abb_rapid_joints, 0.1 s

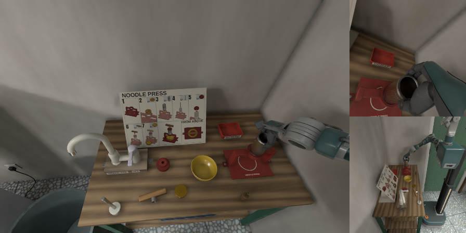R joints 37 89 -60 118 41 -52 72, 452 -397 1001, -1 1 -100, 92 -38 -1, 47, tips 14 16 124, 24 78 125, 6 76 125, -10 43 56, -22 42 51. Torso joints 823. Base. Camera 130 -12 1542, 66 -5 -75, -7 -100 0
MoveAbsJ [36.7,89.0,-59.6,117.8,41.4,-52.3,71.7], vmax, fine, tool0;
g_MoveTo 46.7;
Set_thumb [13.8,15.7,124.3];
Set_index [24.4,78.4,125.4];
Set_middle [5.8,76.3,125.5];
Set_ring [-10.1,42.6,55.8];
Set_little [-21.8,41.6,51.3];
Set_torso [823.0];
Set_base [0.0,0.0,0.0];

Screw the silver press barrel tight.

MoveAbsJ [36.7,88.4,-59.5,118.4,39.6,-55.3,76.4], vmax, fine, tool0;
g_MoveTo 31.4;
Set_thumb [19.8,51.7,113.3];
Set_index [21.9,59.4,121.3];
Set_middle [5.6,58.0,119.4];
Set_ring [-10.6,42.2,56.1];
Set_little [-21.1,40.7,52.1];
